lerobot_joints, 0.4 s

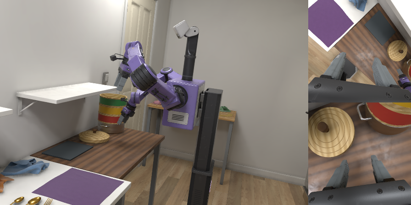R joints 112 49 47 122 -101 -70 -67, 497 -210 938, 43 -9 -90, -19 -98 1, 54. L joints 148 68 74 130 -23 -123 -41, 367 235 1249, 30 5 -95, 55 -82 13, 64. Torso joints 815. Base. Camera -199 1618 1457, 25 -95 -18, -96 -27 11
{"right_j1.pos": 111.8, "right_j2.pos": 48.7, "right_j3.pos": 47.5, "right_j4.pos": 121.6, "right_j5.pos": -101.4, "right_j6.pos": -70.1, "right_j7.pos": -67.0, "right_grip.pos": 58, "left_j1.pos": 148.3, "left_j2.pos": 67.6, "left_j3.pos": 73.8, "left_j4.pos": 130.1, "left_j5.pos": -22.9, "left_j6.pos": -123.4, "left_j7.pos": -41.0, "left_grip.pos": 69, "t1.pos": 815.3, "forward.pos": 0.0, "left.pos": 0.0, "turn_left.pos": 0.0}

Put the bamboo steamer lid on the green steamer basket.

{"right_j1.pos": 105.2, "right_j2.pos": 34.6, "right_j3.pos": 51.9, "right_j4.pos": 103.6, "right_j5.pos": -102.1, "right_j6.pos": -61.9, "right_j7.pos": -75.1, "right_grip.pos": 61, "left_j1.pos": 148.3, "left_j2.pos": 67.6, "left_j3.pos": 73.8, "left_j4.pos": 129.9, "left_j5.pos": -22.6, "left_j6.pos": -123.6, "left_j7.pos": -41.0, "left_grip.pos": 69, "t1.pos": 814.1, "forward.pos": -0.1, "left.pos": 0.0, "turn_left.pos": 0.0}
